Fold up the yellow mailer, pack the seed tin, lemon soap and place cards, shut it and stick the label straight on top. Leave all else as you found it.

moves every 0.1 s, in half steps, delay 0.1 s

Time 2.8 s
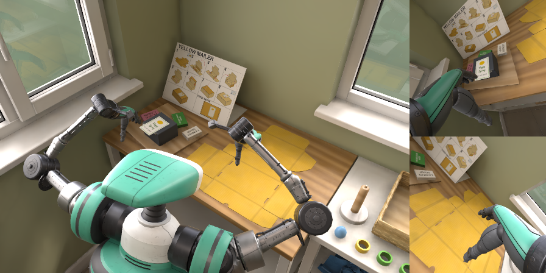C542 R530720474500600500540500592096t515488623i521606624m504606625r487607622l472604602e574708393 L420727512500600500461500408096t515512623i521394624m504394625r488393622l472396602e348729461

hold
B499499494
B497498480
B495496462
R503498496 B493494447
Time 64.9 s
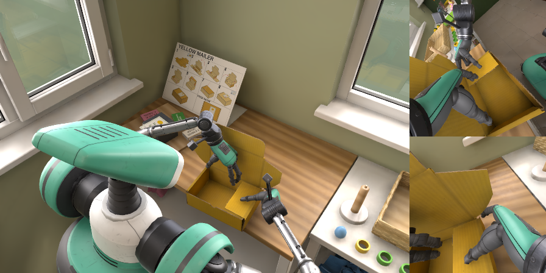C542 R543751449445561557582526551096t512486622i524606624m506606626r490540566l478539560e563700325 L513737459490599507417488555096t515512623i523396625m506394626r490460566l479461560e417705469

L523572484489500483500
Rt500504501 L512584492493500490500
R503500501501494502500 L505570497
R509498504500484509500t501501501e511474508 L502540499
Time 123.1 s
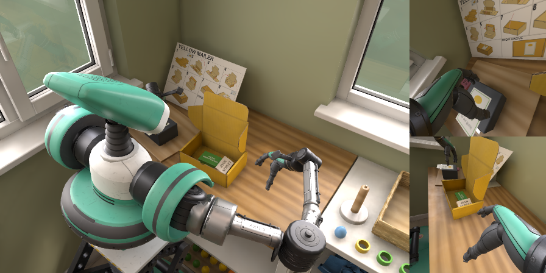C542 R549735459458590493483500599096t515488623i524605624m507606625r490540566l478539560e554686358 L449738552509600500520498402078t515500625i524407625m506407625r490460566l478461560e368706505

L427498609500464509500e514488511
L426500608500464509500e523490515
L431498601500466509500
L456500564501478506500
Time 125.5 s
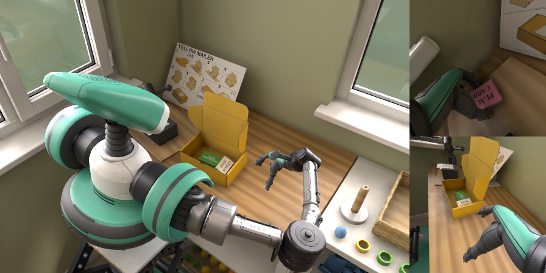C542 R549735459458590493483500599096t515488623i524605624m507606625r490540566l478539560e554686357 L426764583501600499553499415059t515501625i524427625m506426625r490460566l478461560e374711505

Lt500497500i500501500m500502500r500500501l501500500
Lt500495500i500506499m500505499r500499500
Lt501477498i498515496m500513496r500499498l500500499
Lt503457493i497522493m499519493r500500497l500500497
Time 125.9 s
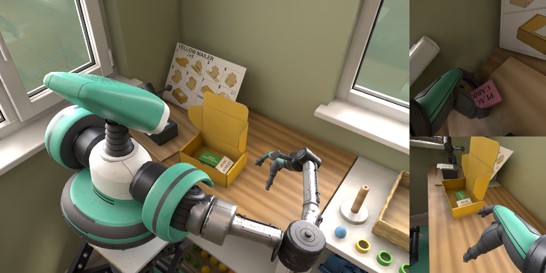C542 R549735459458591493483500599096t515488623i524605624m507606625r490540566l478539560e554686357 L426764583501600499553499415053t515497625i524429625m506428625r490460566l479461559e374711505

Lt504453491i497522492m499519492r500500497
L500496500t504452489i498525492m499521492r500500497l501500498
L500492500r500500497l501499498
L500476500r500500497l501499498e495486507
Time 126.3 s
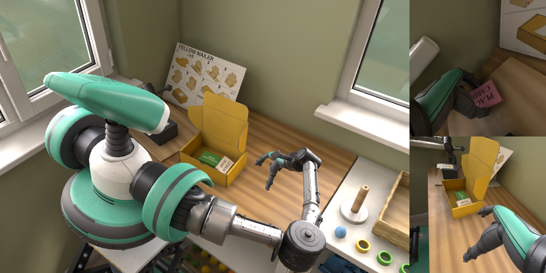C542 R549735459458590493483500599096t515488623i524605624m507606625r490540566l478539560e554686357 L426764583501600499553499415049t515495625i523431625m506430624r490459562l479461556e374711505

L500452500r500500497l500500498
L501424497l500500498
L505402491500504500500r500499497l500500498
L515404477500510500500
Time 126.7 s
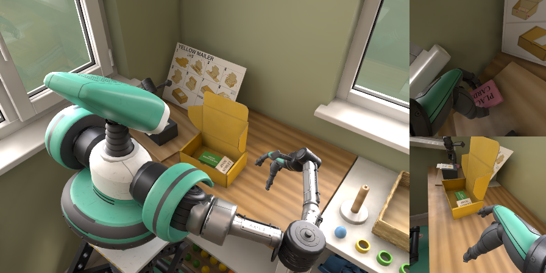C542 R549735459458590493483500599096t515488623i524605624m507606625r490540566l478539560e554686357 L426755583501600500554499416049t515495625i525431625m506430625r490460559l479460554e373708506

L532424456500518500500l500499498
L547454432498528501500
L560478413498536501500r499499499
L569494399498542501500e488502493
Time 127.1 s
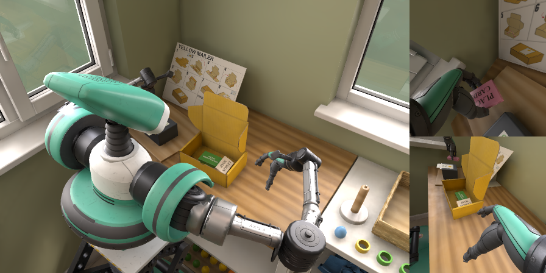C542 R549735459458590493483500599096t515488623i524605624m507606625r490540566l478539560e554686357 L432739575501600500543500410049t515495625i525431625m506430625r490459557l478459551e370704507

L573500395500544500500e493504495
L575502394500544500500e500508496
L575502394498544501500
L575500394497544499500
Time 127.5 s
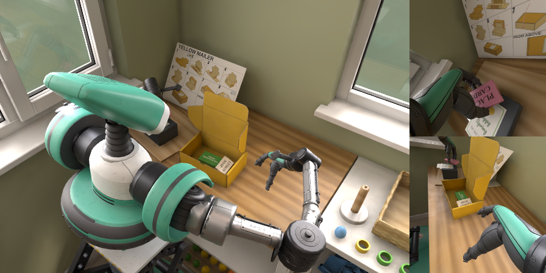C542 R549736459458590493483500599096t515488623i524605624m507606625r490540566l478539560e554686358 L446738555500600500515500401049t515495625i525431625m506430625r490458556l478459551e368705505

L575502394497544499500
L578502400497544499500
L585502409500544500500
L594504418500544500500e563522507
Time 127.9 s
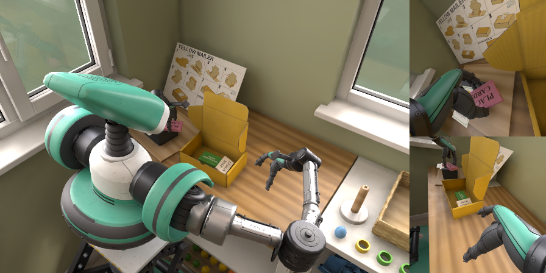C542 R549735459458590493483500599096t515488623i524605624m507606625r490540566l478539560e554686357 L462739534500600499485499401049t515495625i525431625m506430625r490458556l478459551e374710505

L601504428499542498500e572520507
L607506436497542499500e580518503
L610508439499544498500e584518499
L588506452499534498500e566510499
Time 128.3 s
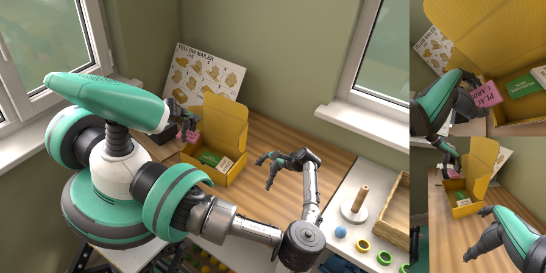C542 R549735459458591493483500599096t515488623i524605624m507606625r490540566l478539560e554686358 L482740519499600499456499410049t515495625i525431625m506430625r490458556l478459551e388714506

L546504475499518498500
hold
hold
hold
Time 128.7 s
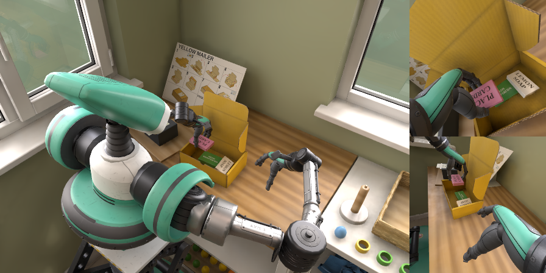C542 R549736459458590493483500599096t515488623i524605624m507606625r490540566l478539560e554686357 L494741512499600499442499418049t515495625i525431625m506430625r490458556l478459551e397716506

hold
hold
Rt500505501i500491501m500494500 L502532504500498500500
Rt500511501m500488500 L503564505500496500500
